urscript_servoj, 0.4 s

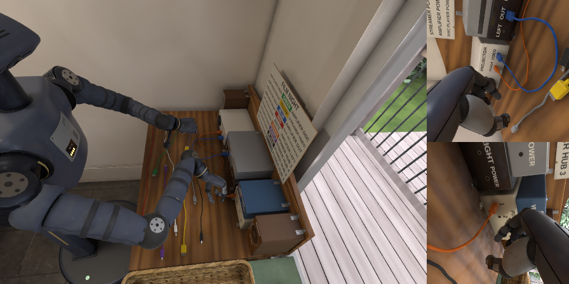R joints 63 18 -86 82 15 -99 54, 607 -152 58, -2 -63 -77, 100 -6 3, 14, tips 15 26 124, 15 67 125, 6 44 74, -10 40 66, -22 39 60. L joints 33 33 -48 114 -4 -94 19, 549 237 95, 16 61 -78, -97 23 -2, 15, tips 15 -26 124, 15 -68 126, 6 -44 74, -10 -40 66, -22 -39 59. Torso joints 706. Base. Camera 430 -531 870, 21 64 -74, 97 -22 9
servoj([1.1078, 0.3079, -1.4965, 1.4332, 0.2624, -1.7357, 0.9511]) # right
rq_move(217) # right
set_thumb([0.015, 0.026, 0.124]) # right
set_index([0.015, 0.067, 0.125]) # right
set_middle([0.006, 0.044, 0.074]) # right
set_ring([-0.010, 0.040, 0.066]) # right
set_little([-0.022, 0.039, 0.060]) # right
servoj([0.5742, 0.5769, -0.8422, 1.9815, -0.0744, -1.6464, 0.3345]) # left
rq_move(215) # left
set_thumb([0.015, -0.026, 0.124]) # left
set_index([0.015, -0.068, 0.126]) # left
set_middle([0.006, -0.044, 0.074]) # left
set_ring([-0.010, -0.040, 0.066]) # left
set_little([-0.022, -0.039, 0.059]) # left
set_torso([0.706])
set_base([0.000, 0.000, 0.0000])

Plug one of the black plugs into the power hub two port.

servoj([1.1071, 0.3096, -1.4961, 1.4296, 0.2623, -1.7304, 0.9489]) # right
rq_move(219) # right
set_thumb([0.014, 0.026, 0.124]) # right
set_ring([-0.010, 0.041, 0.065]) # right
servoj([0.5764, 0.5723, -0.8434, 1.9740, -0.0748, -1.6439, 0.3337]) # left
rq_move(217) # left
set_thumb([0.016, -0.026, 0.124]) # left
set_index([0.015, -0.068, 0.125]) # left
set_ring([-0.010, -0.040, 0.065]) # left
set_little([-0.021, -0.039, 0.059]) # left
set_base([-0.040, 0.003, -0.1740])
